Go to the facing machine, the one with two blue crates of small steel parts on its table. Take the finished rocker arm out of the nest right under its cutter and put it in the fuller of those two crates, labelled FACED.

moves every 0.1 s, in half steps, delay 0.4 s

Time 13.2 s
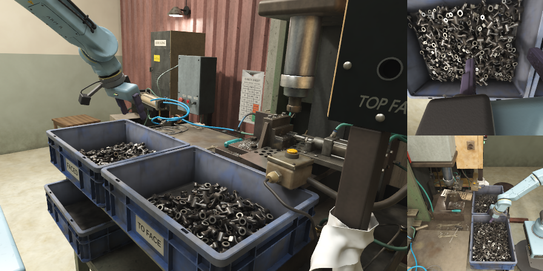C517 R444547458525591532579500438072e394463380

hold
hold
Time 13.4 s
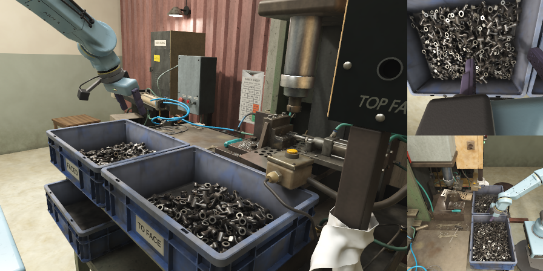C517 R444545458525591532579500438072e392463380

hold
hold
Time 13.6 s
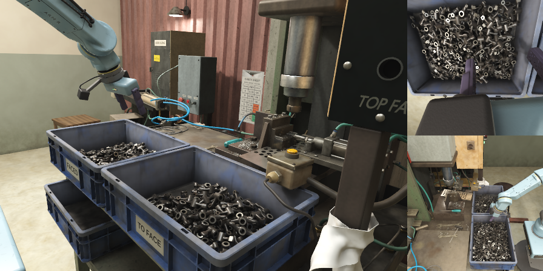C517 R444545458525591532579500438072e392463380

hold
hold
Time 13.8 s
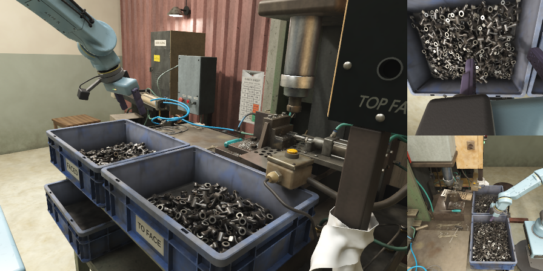C517 R444545458525591532579500438072e392463380

hold
hold
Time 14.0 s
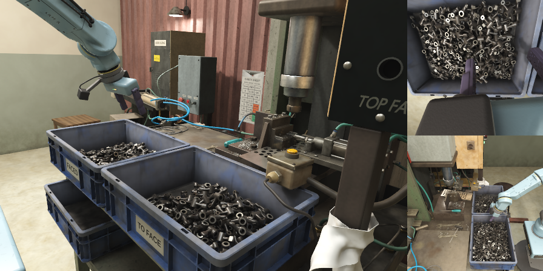C517 R444545458525591532579500438072e392463380

hold
